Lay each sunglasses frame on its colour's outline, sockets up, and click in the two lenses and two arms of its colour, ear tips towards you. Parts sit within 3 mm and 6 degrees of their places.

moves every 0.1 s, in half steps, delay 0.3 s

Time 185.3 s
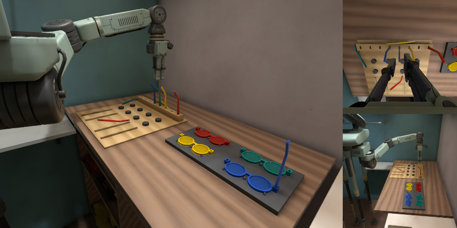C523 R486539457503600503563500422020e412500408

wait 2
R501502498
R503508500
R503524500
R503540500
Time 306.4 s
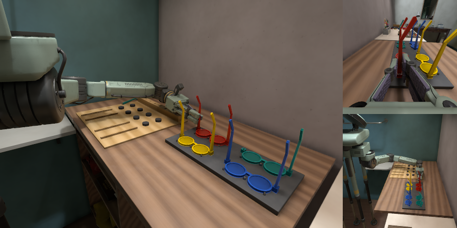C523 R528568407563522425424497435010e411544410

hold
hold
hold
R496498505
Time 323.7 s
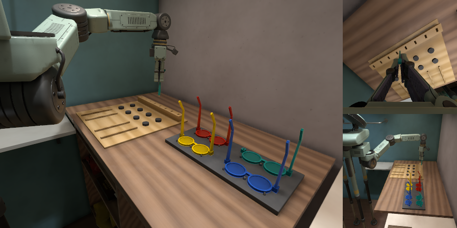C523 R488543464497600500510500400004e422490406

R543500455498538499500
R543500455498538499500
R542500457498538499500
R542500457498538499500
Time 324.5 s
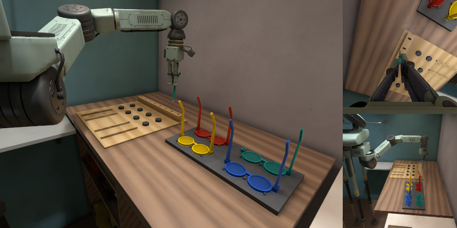C523 R506543446498600500455499411004e426490407

R543500455498538499500
R543500455498538499500
R542500457498538499500
R542500457500538500500
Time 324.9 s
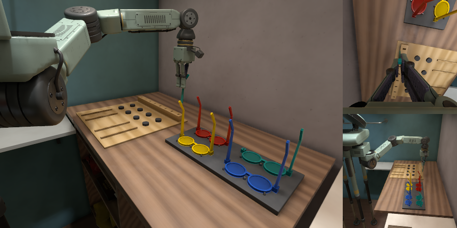C523 R515543436498600499432498427004e431491408

R542500457501538498500
R543498455500538497500
R543498455498538499500
R542500457498536499500
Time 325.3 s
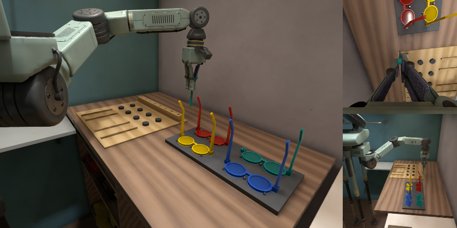C523 R525543426498600500413498452004e439492408

R543500455500538500500
R542500457500538500500
R542500457498538499500
R543500455498538499500
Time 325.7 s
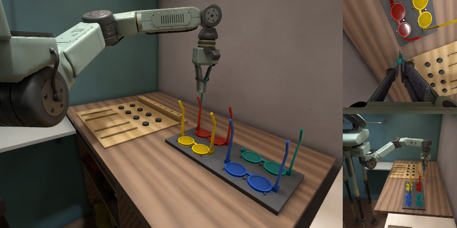C523 R534543416499600500403499478004e447494408

R543500455500538500500
R540500456501538498500
R542500454500538497500
R540500456498536499500
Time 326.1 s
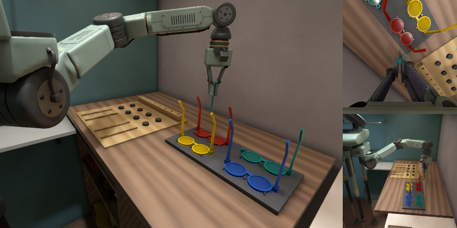C523 R543542407499600500400499506004e456495407

R542500454500538500500
R539500454500538500500
R537498453500538500500
R536498452501538498500
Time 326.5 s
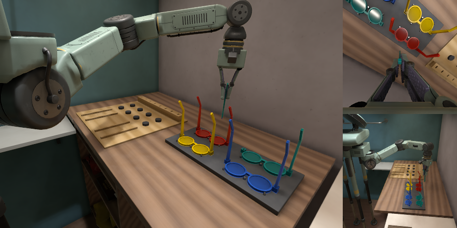C523 R551542398499600500405500530004e462496405

R531500451500536497500
R520502449498532499500
R507504448500528500500
R496512446500524500500e505498497
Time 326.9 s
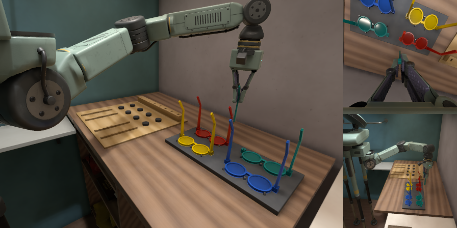C523 R559542388499600500417499556004e472497402

R490524447500522500500
R491532464498514499500
R496536483499506502500
R498528496499502502500
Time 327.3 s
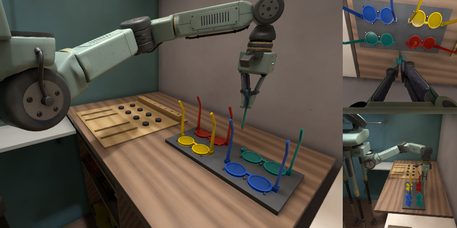C523 R561544375500600501432500574004e475497401

R500516497
R500506500
hold
hold
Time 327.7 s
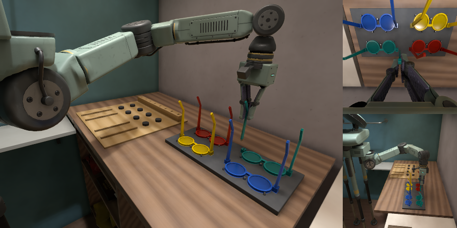C523 R560550372500600500436500577004e476500401

R503500497
R507500495499500502500
R509506492497500503500
R511510491
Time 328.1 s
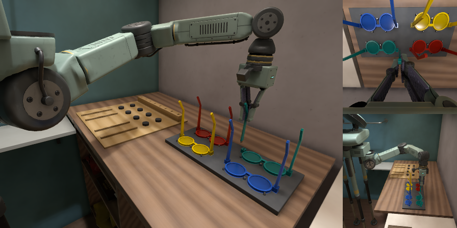C523 R560551372500600500436500577004e476500402

R508514494499500502500
R505516497
R503518500
R500516500
